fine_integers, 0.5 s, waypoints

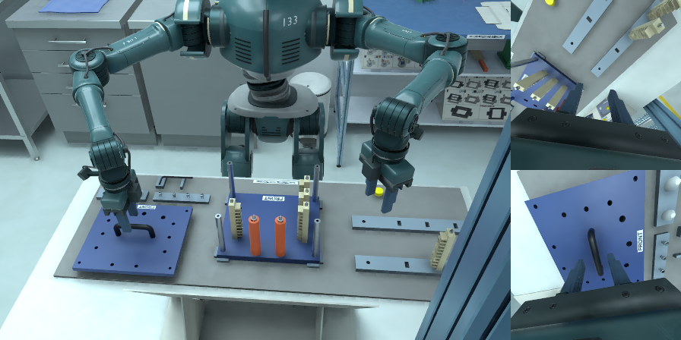R 547 -309 98, 0 0 -100, -100 0 0, 42. L 560 268 222, 1 0 -100, 87 49 0, 47. Base. Camera 1233 100 901, -74 -10 -67, -10 99 -4
54691,-30897,9771,-22244,22165,-27,4228,56028,26842,22201,15800,27093,18,4664,0,0,0

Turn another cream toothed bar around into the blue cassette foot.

54670,-30902,9771,-22249,22169,-30,4228,57319,38512,20964,1703,31338,166,4664,-13,1,0
